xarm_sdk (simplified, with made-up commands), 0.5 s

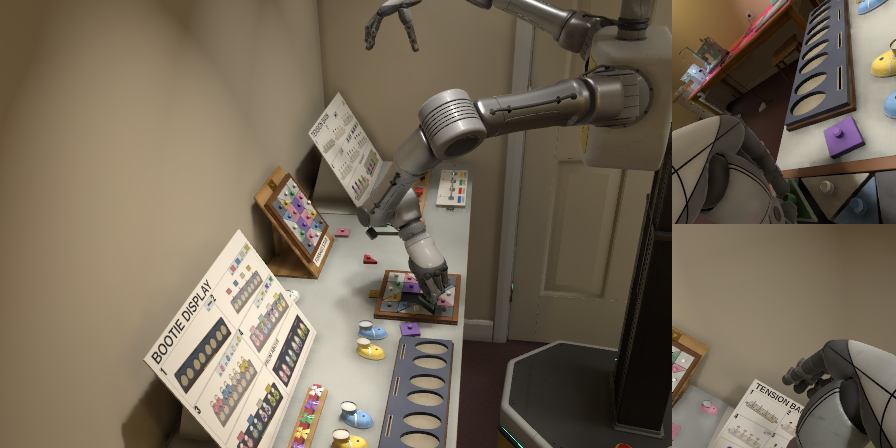R 625 -11 518, 5 0 -100, 100 0 5, 104, tips 9 -10 133, 25 112 135, 7 113 135, -11 113 131. L 428 416 41, -16 -7 -98, 66 -75 -5, 0, tips 18 -39 122, 19 -62 124, 7 -47 75, -11 -44 67. Camera 194 1583 880, 32 -82 -47, -94 -33 -6
right.set_servo_cartesian([624.9, -10.6, 518.3, 177.0, 0.0, 90.1])
right.set_gripper_position(850)
right.move_thumb(8.8, -9.9, 133.1)
right.move_index(24.9, 112.2, 134.9)
right.move_middle(6.5, 112.7, 135.3)
right.move_ring(-11.4, 113.1, 131.3)
left.set_servo_cartesian([428.3, 415.5, 40.7, -177.0, 9.7, 42.1])
left.set_gripper_position(0)
left.move_thumb(17.7, -38.8, 122.1)
left.move_index(18.7, -62.1, 124.2)
left.move_middle(6.8, -46.5, 74.7)
left.move_ring(-10.6, -44.4, 66.9)

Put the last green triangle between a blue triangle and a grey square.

right.set_servo_cartesian([624.4, -10.5, 518.4, 177.0, 0.0, 90.1])
left.set_servo_cartesian([428.2, 415.2, 29.2, -176.9, 10.0, 42.6])
left.move_thumb(17.8, -41.0, 121.3)
left.move_index(18.9, -59.7, 123.1)
left.move_middle(6.7, -46.8, 74.4)
left.move_ring(-10.6, -44.3, 66.2)
